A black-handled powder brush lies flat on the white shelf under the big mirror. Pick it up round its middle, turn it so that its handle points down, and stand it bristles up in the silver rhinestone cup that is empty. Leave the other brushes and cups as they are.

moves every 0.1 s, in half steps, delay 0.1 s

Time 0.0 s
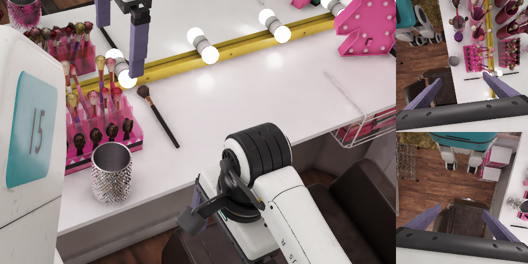C549 R530691347500600500452500588128e559637279 L485672438500600500452500587128e417619410

hold
R500504500 L500504500
R500514500e500514500 L500514500e500514500
R500530500e500530500 L500530500e500530500
R500542500e500542500 L500542500e500542500
R500550500e503548499 L500550500e499546502
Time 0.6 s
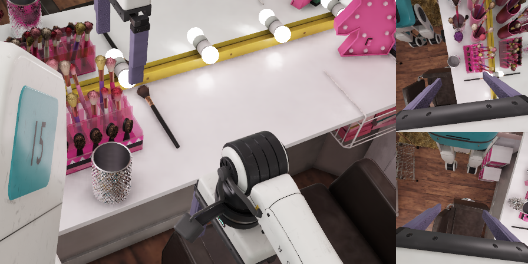C549 R530697347500600500452500588128e559643279 L485678438500600500452500587128e416624410

R500550500e503546499 L500550500e499546502
R500546500e500542500 L500546500e499544502
R500542500e500540500 L500542500e500542500
R500540500e500540500 L500540500e500540500
R500538500e500540500 L500538500e501538498
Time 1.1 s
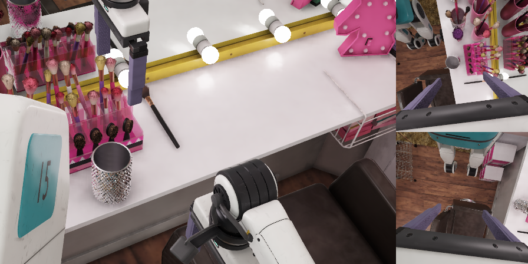C549 R530709347500600500452500588128e559653279 L485690438500600500452500587128e416634411

R500538500e500540500 L500538500e501540498
R500540500e500542500 L500540500e500542500
R500540500e500540500 L500540500e500542500
R500536500e500538500 L500536500e501540498
R500526500e497534501 L500526500e502534497
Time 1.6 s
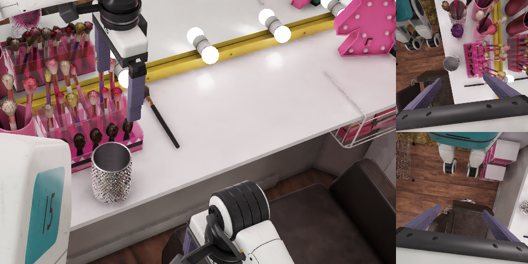C549 R530720347500600500452500588128e559664279 L485701438500600500452500587128e416646411

R500512500 L500514500
hold
L500500500
hold
hold
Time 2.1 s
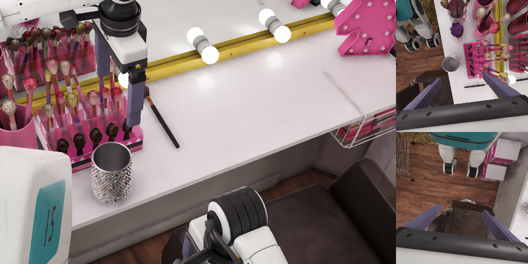C549 R530722347500600500452500588128e559668279 L485703438500600500452500587128e417650410

R500502500 L505506513500510500460
L512512528500522500460
L517518539500532500460
L521520544500536500460
L521524546500538500460
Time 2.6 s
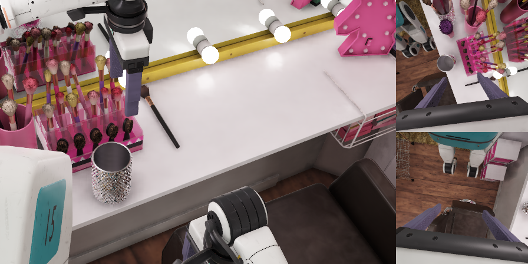C549 R530722347500600500452500588128e559668279 L488706445500600500468500595088e420651412

L523526548502538501460
L520528548503538499473
L520530545503538499500
L520532545500538500500
L521534544500540500500
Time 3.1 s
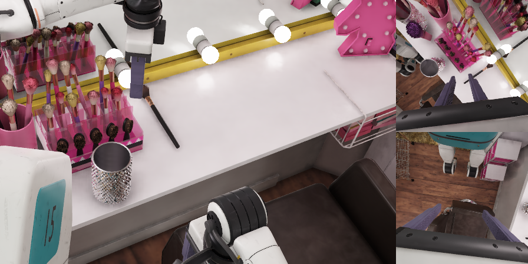C549 R530722347500600500452500588128e559668279 L494714459499600500508500600040e433655417

L520536541501540498500
L519536540503538499500
L517538539503538499500
L517540536502538501500
L515542535500538500500
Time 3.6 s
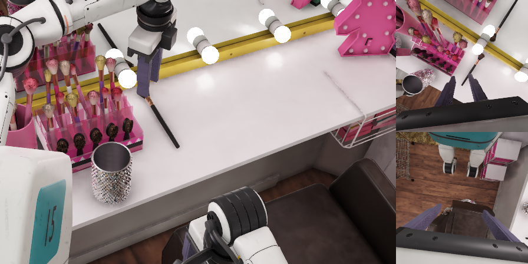C549 R530722347500600500452500588128e559668279 L499725469499600500544500590040e444661420

L514542532501538498500
L513542531501540498500
L512544528503540499500
L512546525502538501500
L510544521502536501500
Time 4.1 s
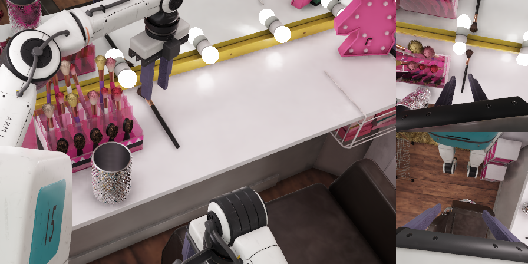C549 R530722347500600500452500588128e559668279 L503737477499600501573500568040e452669422

L509540516501534498500
L504534512501528498500
L502526508500520500500
L502516504500512500500
L502508501500506500500
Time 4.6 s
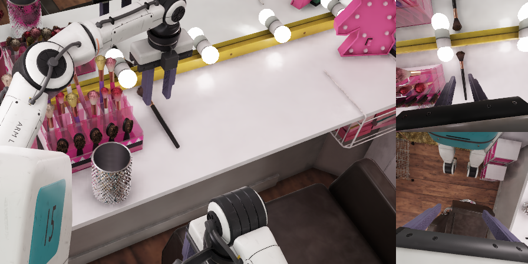C549 R530723347500600500452500588128e559668279 L504745480499600501587500549040e455674423

hold
hold
L499524504
L498546506498500499500
L498552506e513510499
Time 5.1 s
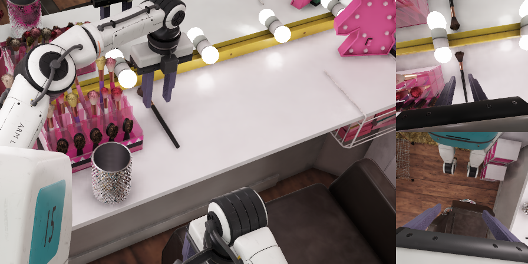C549 R530722347500600500452500588128e559668279 L504750481499600500588500548040e456677424

L501544503e519498494
L502528501e516496494
L500518500e511498498
Le506496499
L500502500
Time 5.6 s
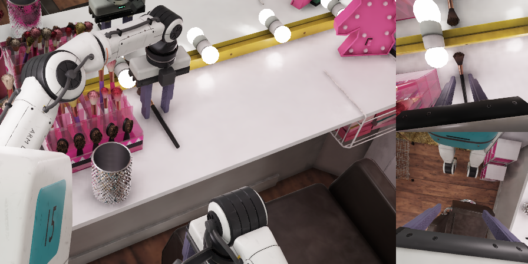C549 R530722347500600500452500588128e559668279 L504758481500600500588500548040e459677422

hold
hold
L500500500498500499460
hold
L500500500500500500500
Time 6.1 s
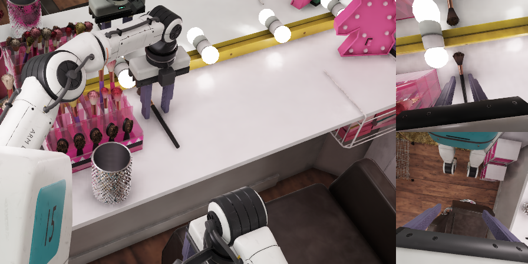C549 R530723347500600500452500588128e559668279 L504758481500600500588500548040e459677422

hold
hold
hold
hold
hold
L502496501
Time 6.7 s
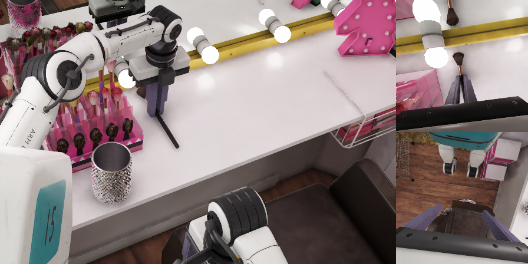C549 R530723347500600500452500588128e559668279 L504758481500600500588500548011e459677422

L511482505506504502500
L522464508514510505500
L523438506522514508500
L522416500528518509500e485434480
L508404488531518512500
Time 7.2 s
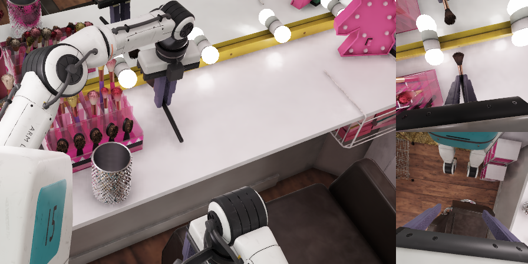C549 R530723347500600500452500588128e559668279 L508748482497599512591498541011e460671420

L495404475531516512500e448424476
L482406463531514512500e428438482
L472410456529512510500e421454484
L465416449529512510500e425456478
L458424442531510512500e428464477
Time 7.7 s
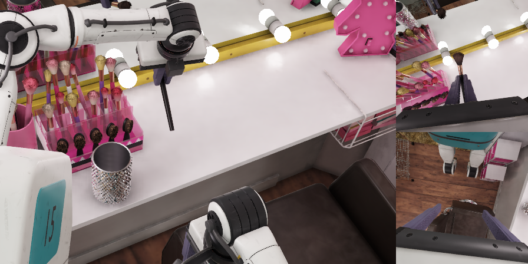C549 R530723347500600500452500588128e559668279 L504720472492589545597496525011e440650414

L451430437531508512500e432476479
L448436435531506512500e439476475
L445446428531504512500
L445456425534502511500
L446468426535502512500
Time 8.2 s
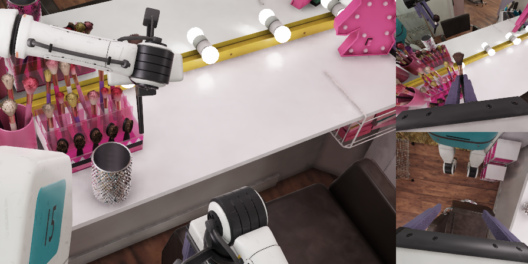C549 R530722347500600500452500588128e559668279 L490703454490569572599497517011e423643406

L450480429533500513500e489478473
L462492442525500510500e503492492
L476502461517498507500e513494499
L486506481509498504500
hold
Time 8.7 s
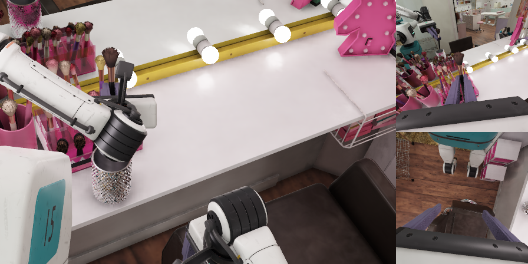C549 R530723347500600500452500588128e559668279 L481700441487550586599499515011e422639402

hold
hold
hold
L501522491502500501500
L503544482506500502500
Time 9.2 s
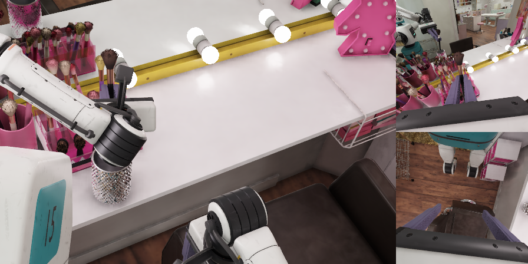C549 R530722347500600500452500588128e559668279 L481702440486550586599500516011e424639402

L504562476509500501500e567506515
L505576472509500501500e586522530
L506582470510500502500e603528527
L506578470510500502500e606542527
L504564476507500500500e587544521
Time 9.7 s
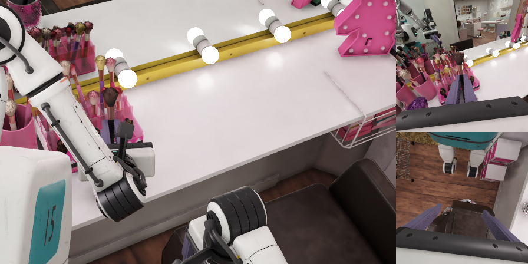C549 R530723347500600500452500588128e559669279 L482721432485540590599500516011e449645408

L503548482504500501500e565532511
L501530488e541524504
L502518494502500501500e524516504
L499508497
hold
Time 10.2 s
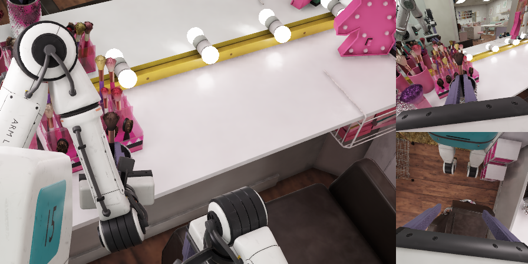C549 R530723347500600500452500588128e559668279 L483729429485537592599500516011e460651410

hold
L500500500
L500500500500500500513
hold
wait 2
L501498498498500499500
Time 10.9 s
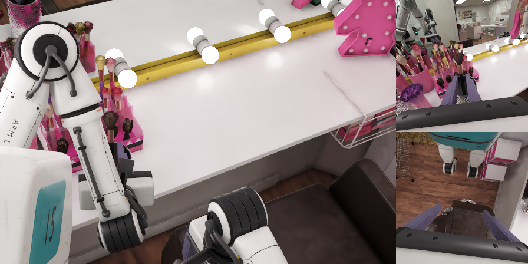C549 R530723347500600500452500588128e559668279 L483729429485537592599500516024e460651410

L502490490491500499500
L503478478482500497500
L504460469473498496500
L507444466466500493500
L506428470464500492500
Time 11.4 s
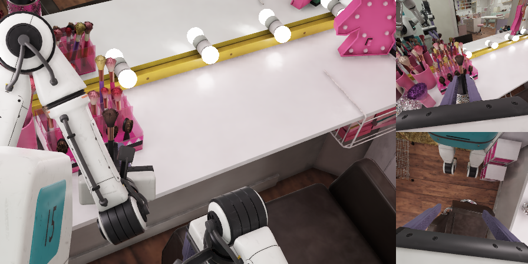C549 R530723347500600500452500588128e559668279 L484723424486552584599500516024e444645410

L504418476466500493500e396488489
L501426484472500495500e423490485
L501442491480500498500e450490485
L501468498488500499500e476492488
hold
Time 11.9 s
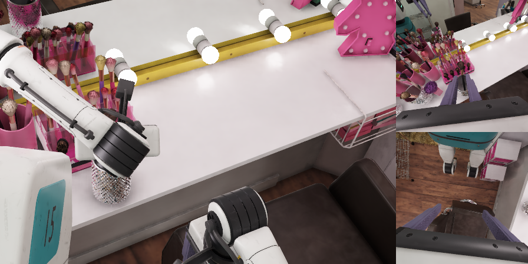C549 R530722347500600500452500588128e559668279 L484705419490572568599500515024e426644407

hold
hold
hold
hold
hold
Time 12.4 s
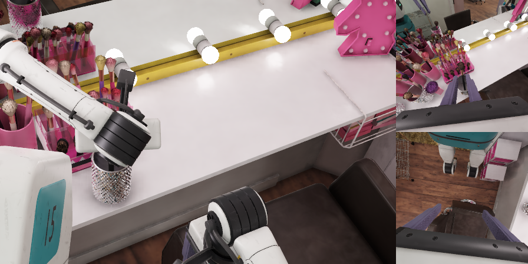C549 R530723347500600500452500588128e559668279 L484704419490573567599500515024e425643407

hold
hold
hold
hold
hold
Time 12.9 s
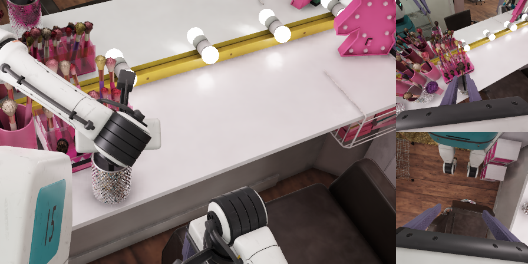C549 R530723347500600500452500588128e559668279 L484704419490573567599500515024e425643407

done
